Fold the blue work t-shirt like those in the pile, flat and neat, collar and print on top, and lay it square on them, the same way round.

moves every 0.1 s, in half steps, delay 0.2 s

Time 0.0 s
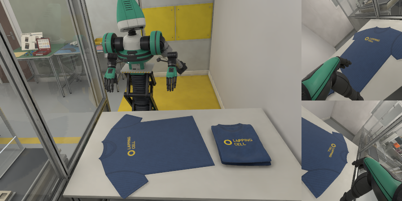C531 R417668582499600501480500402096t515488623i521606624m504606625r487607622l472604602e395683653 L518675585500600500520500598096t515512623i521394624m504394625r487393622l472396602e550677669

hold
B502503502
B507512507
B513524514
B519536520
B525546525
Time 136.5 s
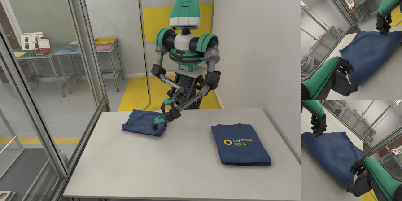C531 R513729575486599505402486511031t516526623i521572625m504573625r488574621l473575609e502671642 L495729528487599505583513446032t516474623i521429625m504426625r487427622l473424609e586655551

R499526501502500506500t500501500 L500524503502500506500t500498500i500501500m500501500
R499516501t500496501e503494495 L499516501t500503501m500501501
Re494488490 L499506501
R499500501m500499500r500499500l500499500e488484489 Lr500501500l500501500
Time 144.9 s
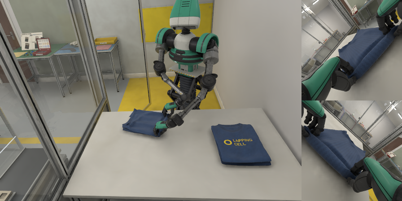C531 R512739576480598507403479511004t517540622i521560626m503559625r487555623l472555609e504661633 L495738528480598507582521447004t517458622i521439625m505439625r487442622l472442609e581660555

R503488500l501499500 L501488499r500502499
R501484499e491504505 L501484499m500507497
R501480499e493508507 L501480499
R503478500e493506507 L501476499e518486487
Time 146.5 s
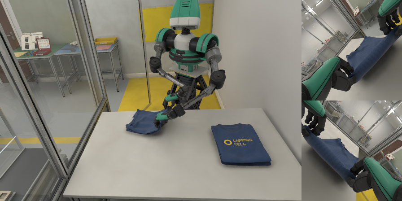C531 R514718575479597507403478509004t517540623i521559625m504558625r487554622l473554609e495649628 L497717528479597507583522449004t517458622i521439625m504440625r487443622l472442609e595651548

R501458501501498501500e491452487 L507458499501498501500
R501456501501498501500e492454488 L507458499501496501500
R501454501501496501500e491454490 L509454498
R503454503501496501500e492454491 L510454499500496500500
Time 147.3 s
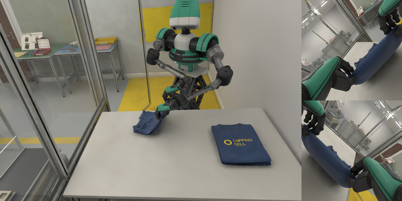C531 R514700575476597507403476503004t518540623i521559625m504558625r487554622l473554609e491630624 L500699527477597507585524453004t517458622i521439625m504440625r487443622l472442609e604644545

R500454503501494501500e492458499 L513454499500492503500
R499450501501492501500e493452501 L511450498500492503500
R499454501501492501500e496458501 L513454499501492501500
R499450501500492503500e491458505 L513448499501492501500
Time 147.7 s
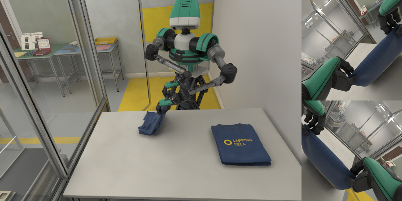C531 R514691576475597506403475498004t518540623i521559626m504557625r487554622l473554609e490621624 L503690527475597505587525458004t517458622i521439625m504440625r487443622l472442609e610640545

R498454504500490503500e491462505 L514452501501490501500
R497454505501488501500e490462506 L515454502500488503500
R494450505501488501500 L517450501501488504500
R493452507500486503500 L518452503503486503500
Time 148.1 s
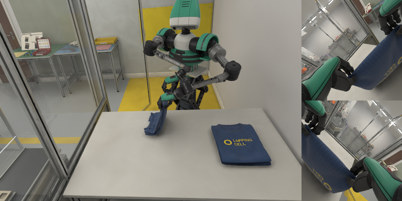C531 R513681576474596504404474491004t518540622i521559626m504557625r487553622l473554609e488612625 L505680526473596504590526464004t517458622i521439625m504440625r487443622l472442609e616635545

R493454507501484504500 L518452503501484501500
R491456505501484504500 L520452504500484503500
R491456505500484503500 L521454503500484503500
R491454505500482503500 L522456504500482503500
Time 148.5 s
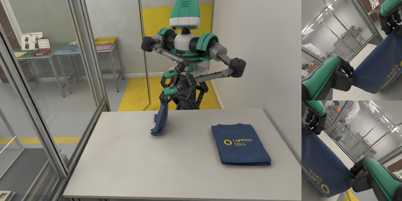C531 R511671577471596501406472481003t518540622i521559626m504557625r487553622l473554609e484605628 L509670527471596501592528474004t517458622i521439625m504440625r487443622l472442609e623631546

R490456504501482501500e472478522 L522456507500482503500
R490456504501482501500e473484521 L522456507500482503500
R487458503500482503500 L522456507500482503500
R489458502500480503500e480466526 L522458507501480501500
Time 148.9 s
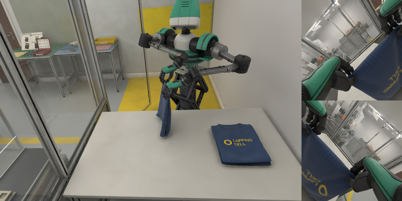C531 R509662577470595498409471469003t519540622i521559626m504557625r487553622l473554609e479601632 L514661528470595497594530486004t517458622i521439625m504440625r487443622l472442609e630626549

R489462502499480501500e484452530 L524460509501480501500
R489462502499478501500e488444535 L524460509500480503500
R487462501500478503500e488444538 L525460510500478503500
R486464499500476503500e482462537 L526464512499476501500
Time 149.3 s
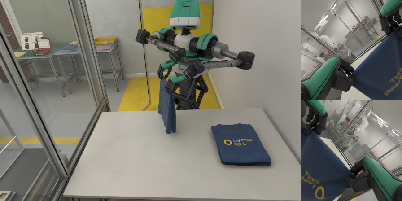C531 R507654577470595492415469456003t519540622i521559626m504557625r487553622l473554609e475592638 L518653529469595493595531500004t516458622i521439625m504440625r487443622l472442609e637622553

R485464498499476501500e476472540 L525464513499476501500
R485466498500476500500 L525468513500476500500
R486468496500476500500 L523468514501476501500m500507497
R488470495499476501500 L523468514501476501500
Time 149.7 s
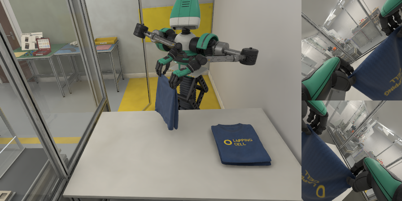C531 R504648577470594488423468445003t519540622i521559626m504557625r487553622l473554609e473586644 L523647530470594487594532514004t516458622i521439625m504440625r487443622l472442609e642619556

R486472493499478501500 L523472514499478501500
R488474495500478500500 L520474514500480500500r500502500l500501500
R489476494500480500500 L518476514500480500500
R489478494499480501500 L515478514500482500500
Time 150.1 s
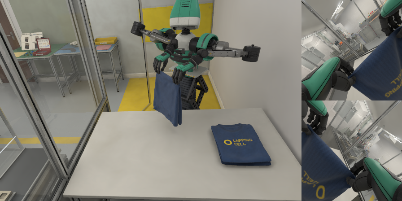C531 R501641575472594482435468431003t520540622i521559626m504557625r487553622l473554609e466584653 L528640533472594482589533530004t516458622i521439625m504440625r487443622l472443609e647616561

R492480494499482501500e479508524 L516482512500482500500
R493482495499484501500 L515482511500484500500
R495488497500490500500 L509486508499488501500
R497494497500494500500m500493497 L504492504
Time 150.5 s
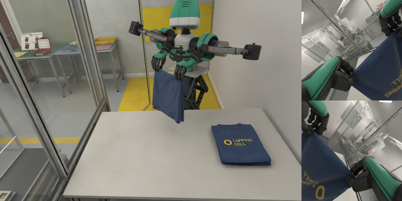C531 R499637574474594478444467424003t520540622i521560626m504557625r487553622l473554609e462585658 L532637535474594478585533542004t516458622i521439625m504440625r487443623l472443609e649614563

L501498501500498500500
Rt498519492r501499500
Ri499483494
Rr500499500
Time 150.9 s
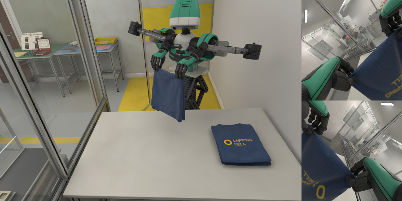C531 R499637573474594478447467422002t520540622i521560626m503556625r487552622l473554609e461585660 L532636536474594477583533544004t516458622i521439625m504440625r487443623l472443609e649614563

Rl500499500
Rm501493497r500499500
hold
Rr500499500
hold
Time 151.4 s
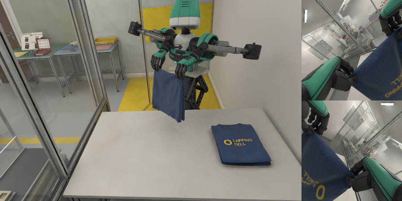C531 R499637573474594477446467422002t520540623i520560626m503556625r487552622l473553609e461585659 L532636536474594477583533544004t516458622i521439625m504440625r487443623l472443609e649614563

hold
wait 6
R493498498 L493498498
R485500498 L486498496
R476500494 L478500496
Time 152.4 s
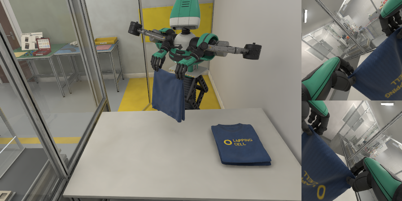C531 R499637573474594477447467422002t520540623i520559626m504556625r487551622l473553609e461585660 L532636536474594477583533544004t516458622i521439625m504440625r487443623l472443609e648614562

R472500493 L472500493
R468498491 L466500492
R466498492499500499500 L465500491
R465498491 L465498491
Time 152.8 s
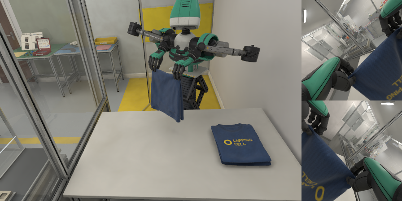C531 R493637572474594478446467422002t520540623i520559626m504556625r487551622l473553609e459586662 L526636534474594477584533544004t516458622i521439625m504440625r487443623l472443609e643617557

R465498491 L468498491
R466498492 L469498492
R471500494e493500514 L471500494
R476500494 L475500496
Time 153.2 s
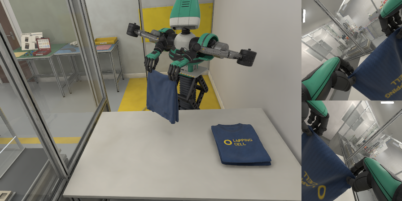C531 R486637570475594477446467423002t520540623i520559626m504556625r487551622l473553609e456588665 L519636532474594477584533544004t516458622i521439625m504440625r487443623l472443609e635620552

R482498495 L482498495
R490498498 L492498497
R497498500
hold
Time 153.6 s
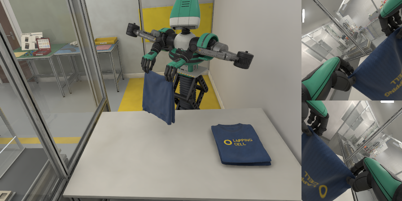C531 R482637569475594477446467423002t520540623i520559626m504556625r487551622l473553609e456588667 L515636531474594477584533544004t516458622i521439625m504440625r487443623l472443609e631621549

hold
hold
L499500501
hold
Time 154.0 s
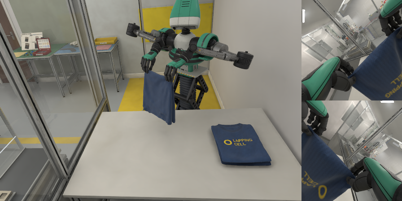C531 R482637569475594477446467423002t520540623i520559626m504556625r487551622l473553609e456588667 L516636531474594477583534544004t516458622i521439625m504440625r487443623l472443609e631621549

R500498503
hold
hold
hold
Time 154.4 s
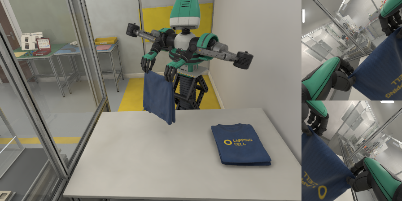C531 R482637569475594477446467423002t520540623i520559626m504556625r487551622l473553609e455588667 L515636531474594477583533544004t516458622i521439625m504440625r487443623l472443609e631621549

hold
hold
hold
hold
Le496510498
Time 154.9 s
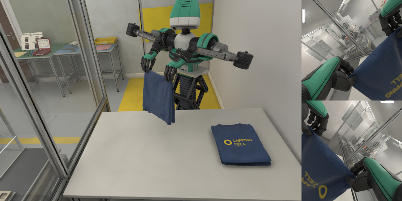C531 R482637569475594477446467423002t520540623i520559626m504556625r487551622l473553609e455588667 L515636531474594477583534544004t516458622i521439625m504440625r487443623l472443609e631621549

Le493518498
Le486532496
Le487536498
Le482544497
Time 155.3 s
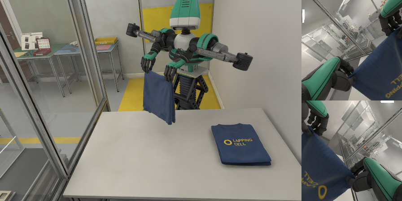C531 R482637569474594477446467423002t520540623i520559626m504556625r487551622l473553609e455589667 L515636532474594477584533544004t516458622i521439625m504440625r487443623l472443609e630624549

Le477548499
Le473558500
L500500500e464566502
Le456572504
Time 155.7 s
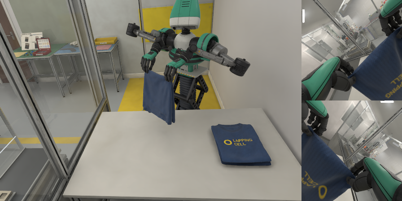C531 R482637569475594477446467423002t520540623i520559626m504556625r487551622l473553609e455588667 L515636531474594477583534544004t516458622i521439625m504440625r487443623l472443609e625635548

L500502500e450574510
L501502501500500497500e443576513
R500498500 Le432576520
Le426574525
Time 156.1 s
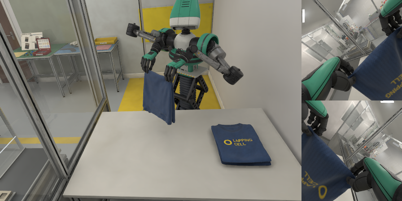C531 R482636569474594477446467423002t520540623i520559626m504556625r487551622l473553609e455589667 L515636531474594477583534544004t516458622i521439625m504440625r487443623l472443609e616650550

L499500501e423568531
Le420562533
L499500501e418554538
L499500501e418546540
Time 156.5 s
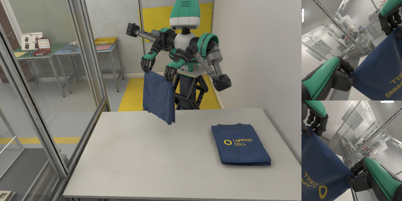C531 R482637569475594477446467423002t520540623i520559626m504556625r487551622l473553609e455588667 L515636531474594477584534544004t516458622i521439625m504440625r487443623l472443609e600664557

L500500503e441528530
Le472512514
hold
hold
